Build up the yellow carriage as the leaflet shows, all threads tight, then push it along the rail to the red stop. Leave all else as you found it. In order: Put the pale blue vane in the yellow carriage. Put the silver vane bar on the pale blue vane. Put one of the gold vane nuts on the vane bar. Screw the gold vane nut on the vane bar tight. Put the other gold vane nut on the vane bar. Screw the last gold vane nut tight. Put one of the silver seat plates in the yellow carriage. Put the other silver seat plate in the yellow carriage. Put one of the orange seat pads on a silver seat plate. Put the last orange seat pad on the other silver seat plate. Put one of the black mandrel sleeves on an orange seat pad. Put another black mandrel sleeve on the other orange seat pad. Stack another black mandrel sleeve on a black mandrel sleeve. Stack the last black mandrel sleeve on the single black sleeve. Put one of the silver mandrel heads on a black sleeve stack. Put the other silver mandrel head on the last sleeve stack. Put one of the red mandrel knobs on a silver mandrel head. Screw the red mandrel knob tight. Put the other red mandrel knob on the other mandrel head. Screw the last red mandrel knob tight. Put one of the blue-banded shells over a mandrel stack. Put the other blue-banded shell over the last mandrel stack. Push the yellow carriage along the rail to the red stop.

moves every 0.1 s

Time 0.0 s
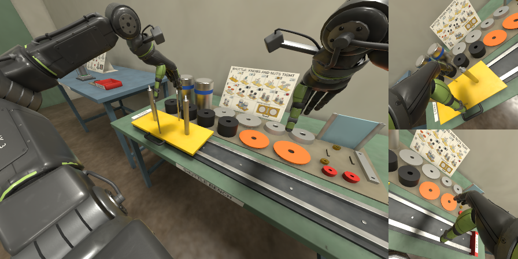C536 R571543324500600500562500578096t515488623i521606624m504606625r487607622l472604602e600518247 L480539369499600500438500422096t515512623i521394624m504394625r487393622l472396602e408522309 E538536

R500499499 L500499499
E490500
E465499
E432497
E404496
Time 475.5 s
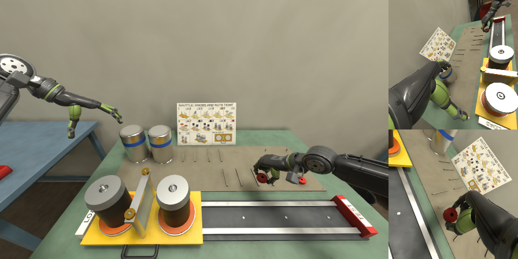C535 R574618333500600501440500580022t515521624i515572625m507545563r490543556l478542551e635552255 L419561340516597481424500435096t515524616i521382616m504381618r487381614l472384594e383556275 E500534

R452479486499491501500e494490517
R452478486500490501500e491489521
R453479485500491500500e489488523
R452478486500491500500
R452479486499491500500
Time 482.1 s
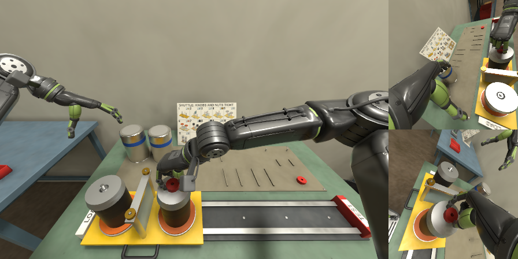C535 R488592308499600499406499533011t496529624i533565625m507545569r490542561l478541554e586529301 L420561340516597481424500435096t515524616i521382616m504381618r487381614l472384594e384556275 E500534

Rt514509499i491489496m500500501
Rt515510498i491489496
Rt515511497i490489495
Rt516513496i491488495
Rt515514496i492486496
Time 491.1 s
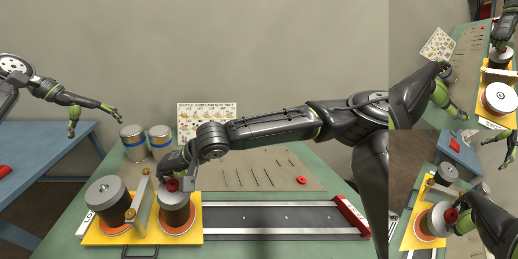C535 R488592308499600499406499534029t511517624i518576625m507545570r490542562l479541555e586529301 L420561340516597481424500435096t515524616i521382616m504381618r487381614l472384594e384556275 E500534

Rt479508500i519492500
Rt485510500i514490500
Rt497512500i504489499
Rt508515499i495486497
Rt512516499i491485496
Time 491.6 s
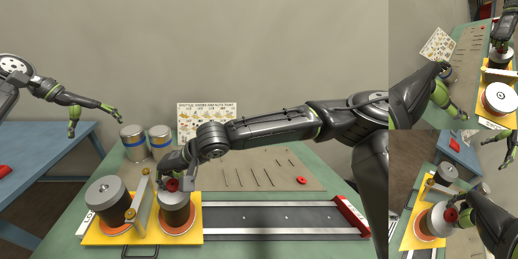C535 R488592308499600499406499534011t496529624i534565625m507545570r490542562l479541555e586529301 L420561340516597481424500435096t515524616i521382616m504381618r487381614l472384594e384556275 E500534

Rt513510500i492488497
R501499499t513509500i492488497
Rt514509499i491489496
Rt515510498i491489496
Rt515511497i490488495
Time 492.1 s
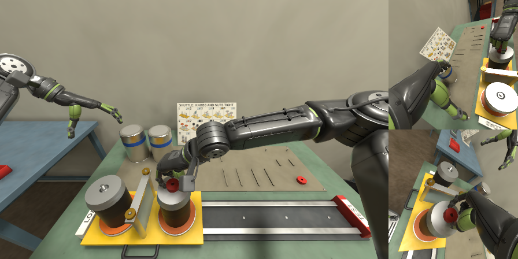C535 R488592308499600499406499534017t502524625i527568625m507545570r490542562l479541555e586529301 L420561340516597481424500435096t515524616i521382616m504381618r487381614l472384594e384556275 E500534

Rt515513496i491488495
Rt515514496i492487496
Rt513516496i493485496
Rt511517496i496485497
Rt504499499i497501500
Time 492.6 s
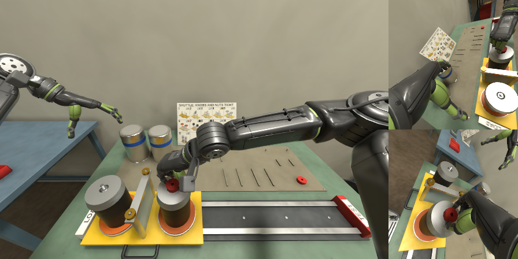C535 R488592308499600499406499534022t516521625i514572625m507545570r490542562l479541555e586529301 L420561340516597481424500435096t515524616i521382616m504381618r487381614l472384594e384556275 E500534

Rt501496499i499504500
Ri499504500
Rt495497500i505503500
Rt486501500i513499500
Rt480506500i519494500
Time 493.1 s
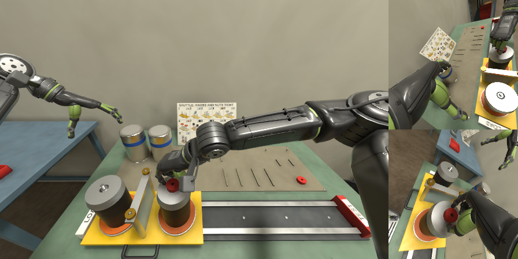C535 R488592308499600499406499534028t507517624i522575625m507545570r490542562l479541555e586529301 L420561340516597481424500435096t515524616i521382616m504381618r487381614l472384594e384556275 E500534

Rt481509500i517491500
Rt492511500i508490499
Rt503514500i498487498
Rt511517499i492485496
Rt514511500i492487497
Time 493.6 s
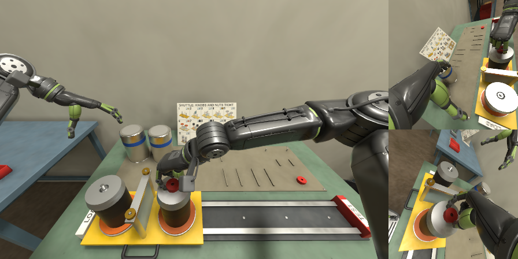C535 R488592308499600499406499534011t496529624i533565625m507545570r490542562l479541555e586529301 L420561340516597481424500435096t515524616i521382616m504381618r487381614l472384594e384556275 E500534

Ri492488497
Rt514509499i492489496
Rt514510498i491489496
Rt515511497i490488495
Rt515512497i490488496
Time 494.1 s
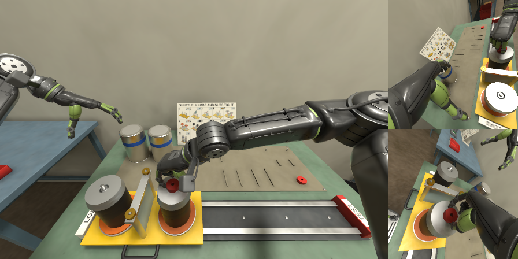C535 R488592308499600499406499534018t503524624i526569625m507545570r490542562l479541555e586529301 L420561340516597481424500435096t515524616i521382616m504381618r487381614l472384594e384556275 E500534

Rt515513497i491487496
Rt514515496i492486496
R501499498t512516496
Rt506500499i496501500
Rt503498499i499503500
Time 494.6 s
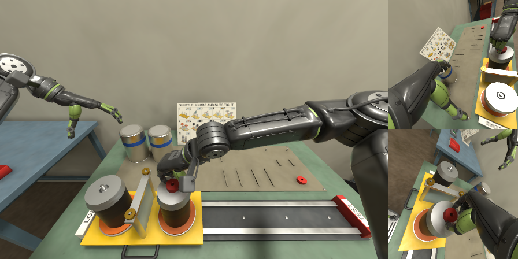C535 R488592308499600499406499534024t514520624i514573625m507545570r490542562l479541555e586529301 L420561340516597481424500435096t515524616i521382616m504381618r487381614l472384594e384556275 E500534

Rt502496499i499505500
Rt498497500i502503500
Rt490499500i510501500
Rt482504500i517496500
Rt480509500i519492500
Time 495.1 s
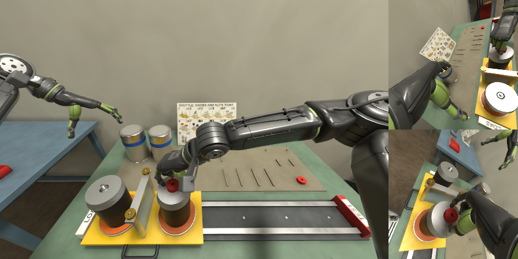C535 R488592308499600499406499534026t503519624i527574625m507545570r490542562l479541555e586529301 L420561340516597481424500435096t515524616i521382616m504381618r487381614l472384594e384556275 E500534

Rt487510500i512490499
Rt499512500i502488499
Rt509515500i494485497
Rt512516499i491485496
Rt513510500i492488497
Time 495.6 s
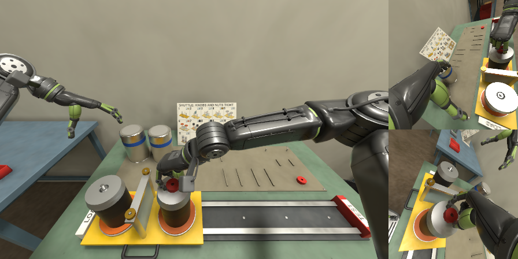C535 R488592308499600499406499534010t496529624i533564625m507545570r490542562l479541555e586529301 L420561340516597481424500435096t515524616i521382616m504381618r487381614l472384594e384556275 E500534

Rt514509500i492489497
Rt515509499i491489496
Rt514510498i490489496
Rt515512497i490488495
Rt515513496i491488495
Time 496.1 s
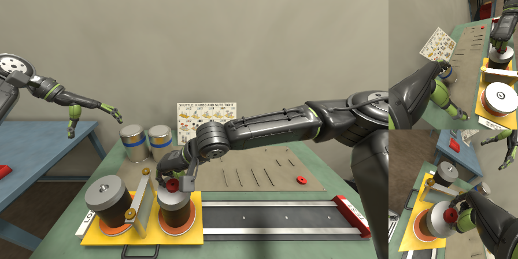C535 R488592308499600499406499534019t505523625i524570625m507545570r490542562l479541555e586529301 L420561340516597481424500435096t515524616i521382616m504381618r487381614l472384594e384556275 E500534

Rt515515496i492486496
Rt513516496i494485496
Rt511517496i497485497
Rt503499499i497502500
Rt502496499i499505500
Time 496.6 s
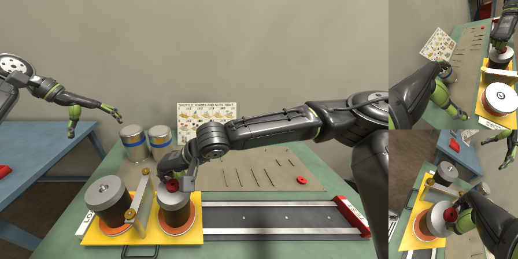C535 R488592308499600499406499534024t515520624i514573625m507545570r490542562l479541555e586529301 L420561340516597481424500435096t515524616i521382616m504381618r487381614l472384594e384556275 E500534

Rt499495500
Rt493498500i506502500
Rt484502500i514498500
Rt480507500i519493500
Rt484510500i515491500
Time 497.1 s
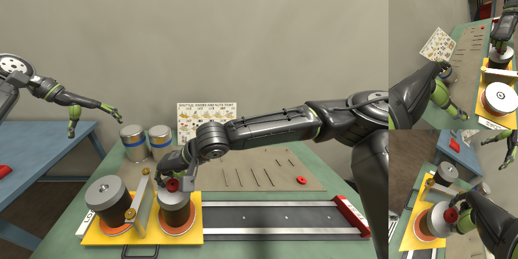C535 R488592308499600499406499534024t498520624i530572625m507545570r490542562l479541555e586529301 L420561340516597481424500435096t515524616i521382616m504381618r487381614l472384594e384556275 E500534

Rt494511500i506490499
Rt506515500i497487498
Rt511516499i492484496
Rt513510500i492488497
Rt513509500
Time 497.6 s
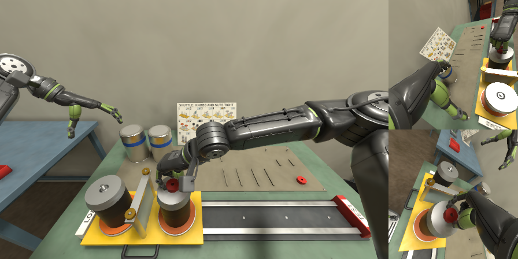C535 R488592308499600499406499534012t497528624i532565625m507545570r490542562l479541555e586529301 L420561340516597481424500435096t515524616i521382616m504381618r487381614l472384594e384556275 E500534

Rt514509499i492489496
Rt514510498i491489496
Rt515511497i490489495
Rt516512497i491488496
Rt515514496i491487496
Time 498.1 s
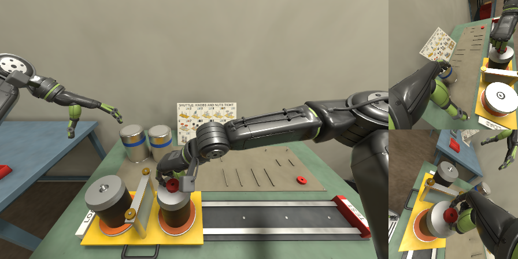C535 R488592308499600499406499534020t506522624i522570625m507545570r490542562l479541555e586529301 L420561340516597481424500435096t515524616i521382616m504381618r487381614l472384594e384556275 E500534

Rt514516496i493486496
Rt512517496
Rt505500499i497501500
Rt503497499i499504500
Rt501496499i499505500
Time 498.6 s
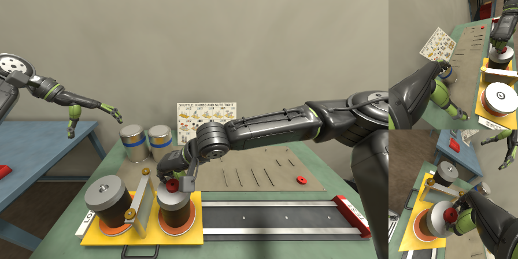C535 R488592308499600499406499534026t516519624i514574625m507545570r490542562l479541555e586529301 L420561340516597481424500435096t515524616i521382616m504381618r487381614l472384594e384556275 E500534

Rt496497500i503503500
Rt487500500i511500500
Rt481505500i518495500
Rt481509500i518492500
Rt489511500i510490499
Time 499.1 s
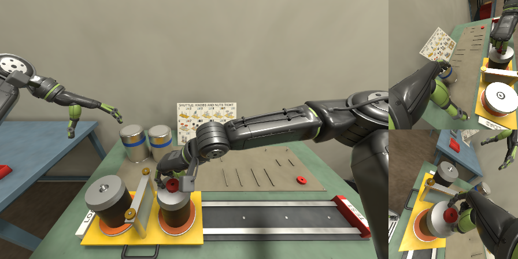C535 R488592308499600499406499534021t495522624i533570625m507545570r490542562l479541555e586529301 L420561340516597481424500435096t515524616i521382616m504381618r487381614l472384594e384556275 E500534

Rt501513500i500488498
Rt510516499i493485497
Rt512515499i492485497
Rt513510500i492488497
Rt514509500
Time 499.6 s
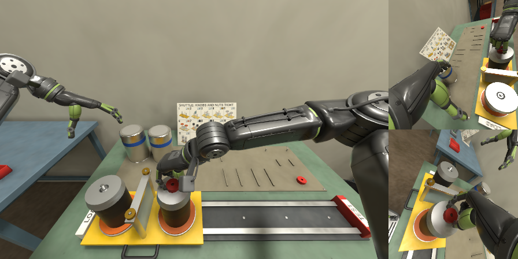C535 R487592308499600499406499534012t497528624i532565625m507545570r490542562l479541555e586529301 L420561340516597481424500435096t515524616i521382616m504381618r487381614l472384594e384556275 E500534

Rt515509499i491489496
Rt515510498i490489496
Rt516512497i490489496
Rt516514496i491488495
Rt515515496i492486496
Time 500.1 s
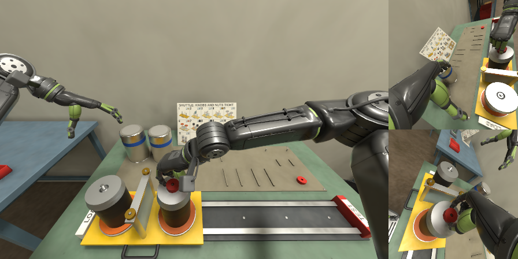C535 R488592309499600499406499534021t508522624i520571625m507545570r490542562l479541555e586529301 L420561340516597481424500435096t515524616i521382616m504381618r487381614l472384594e384556275 E500534

Rt513516496
R501499498t510517496
Rt503498499i498502500
Rt502495499i499505500
Rt499496500i501505500
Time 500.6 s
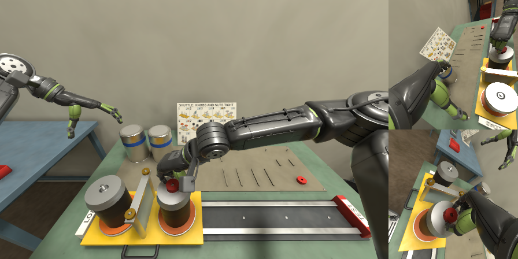C535 R488592308499600499406499534027t516518624i514575625m507545570r490542562l479541555e586529301 L420561340516597481424500435096t515524616i521382616m504381618r487381614l472384594e384556275 E500534

Rt492498500i508502500
Rt483503500i516497500
Rt480508500i519492500
Rt485510500i513491500
Rt497512500i504489499
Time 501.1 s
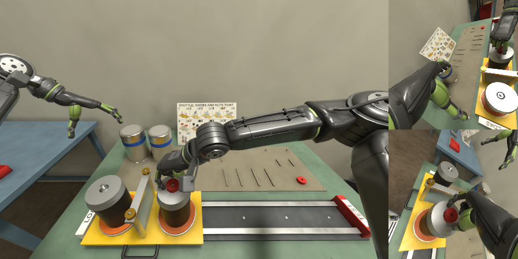C535 R488592308499600499406499534018t494524624i534568625m507545570r490542562l479541555e586529301 L420561340516597481424500435096t515524616i521382616m504381618r487381614l472384594e384556275 E500534

Rt507515499i495486497
Rt512516499i492484496
Rt513510500i492488497
Rt513509500
Rt514509499i491489496
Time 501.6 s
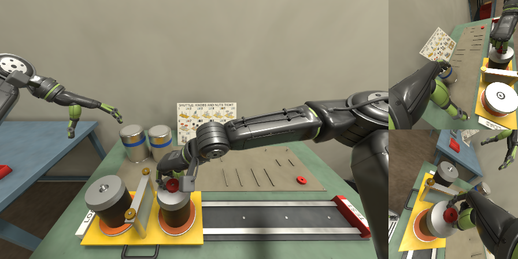C535 R488592308499600499406499534013t499527625i532566625m507545570r490542562l479541555e586529301 L420561340516597481424500435096t515524616i521382616m504381618r487381614l472384594e384556275 E500534

Rt514510498i490489495
Rt515511497i490488495
Rt515512496i490488495
Rt515514496i492486496
Rt513516496i493485496
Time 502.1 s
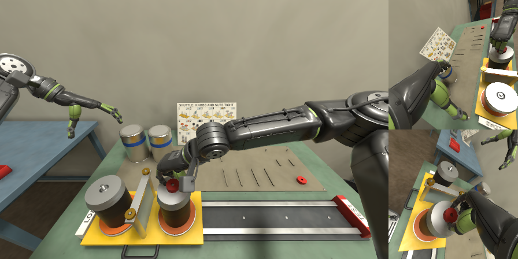C535 R488592308499600499406499534022t511521624i518571625m507545570r490542562l479541555e586529301 L420561340516597481424500435096t515524616i521382616m504381618r487381614l472384594e384556275 E500534

Rt511517496
Rt504499500i497501500
Rt502496499i499504500
Rt500495500i499505500
Rt495497500i505503500
